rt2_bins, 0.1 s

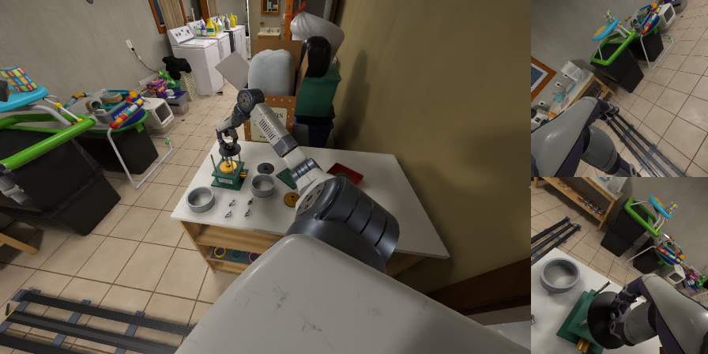R 541 -508 222, -1 0 -100, 96 28 -1, 15, tips 15 30 124, 23 61 126, 6 59 125, -10 43 56, -22 42 51. L 625 -5 405, 0 0 -100, -100 0 0, 96, tips 15 12 123, 21 -106 124, 4 -106 125, -13 -107 122, -28 -104 102. Base. Head -58 46. Camera 93 -69 661, 37 -60 -72, -85 -52 0

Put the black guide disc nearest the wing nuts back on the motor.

0 136 126 123 128 128 130 254 128 128 128 128 128 128 128 128 128 128 128 128 128 128 128 128 128 128 128 128 128 0 128 128 128 128 128 128 128 128 128 128 128 128 128 128 128 128 128 128 128 128
